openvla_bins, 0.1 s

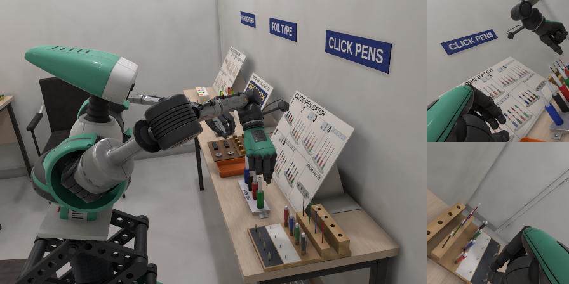R 146 98 977, 8 93 35, 20 33 -92, 0, tips 15 38 125, 16 53 126, 6 44 70, -10 41 63, -21 40 57. L 49 -32 1343, 57 81 -13, -57 51 65, 8, tips 15 -35 125, 21 -58 125, 4 -59 126, -12 -59 122, -28 -61 110. Base. Camera 1446, -8 -91 -40

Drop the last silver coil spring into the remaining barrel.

126 122 142 128 132 130 0 128 128 128 128 128 128 128 128 128 128 128 128 128 128 128 128 128 128 128 128 128 22 128 128 128 128 128 128 128 128 128 128 128 128 128 128 128 128 128 128
